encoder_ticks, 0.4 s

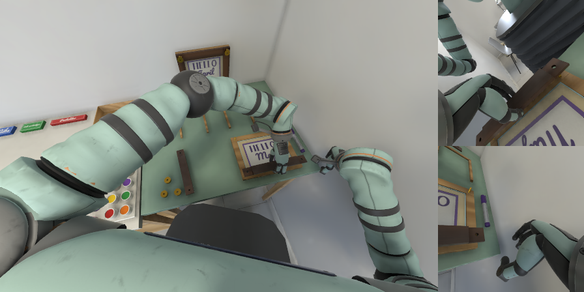R joints 7 34 -7 137 55 -129 95, 387 -304 93, 0 0 -100, 90 -44 0, 25, tips 13 13 90, 13 66 91, 5 37 62. L joints 100 1 -108 55 -50 78 50, 365 -141 62, -1 0 -100, 92 39 -1, 27, tips 13 -20 104, 17 -59 105, 3 -59 105. Torso joints 261. Base. Head 10 53. Camera 119 10 572, 50 11 -86, 18 -98 -2
2127,2432,1973,3604,2676,575,3134,25,13,13,90,13,66,91,5,37,62,3183,2054,816,2673,1484,2934,2616,27,13,-20,104,17,-59,105,3,-59,105,261,0,0,2048,2165,2656

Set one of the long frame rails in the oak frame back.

2127,2433,1974,3603,2676,577,3134,26,13,12,91,13,65,91,5,37,62,3181,2047,816,2663,1482,2938,2609,12,14,-32,101,17,-50,103,3,-54,103,261,0,0,2048,2165,2655
